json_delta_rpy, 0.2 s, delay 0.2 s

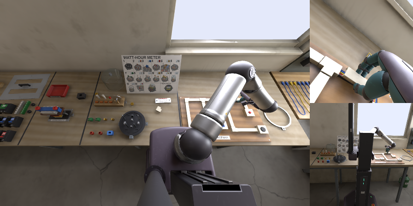R 424 -470 903, 18 0 -98, 98 0 18, 18, tips 15 29 124, 24 63 125, 7 62 126, -10 43 56, -22 42 51. Base. Head 0 63. Camera 5 151 1658, 45 0 -89, 0 -100 0

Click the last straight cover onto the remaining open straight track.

{"arm": {"position": {"x": -0.3, "y": 1.9, "z": -0.2}, "grip": 0.04}}
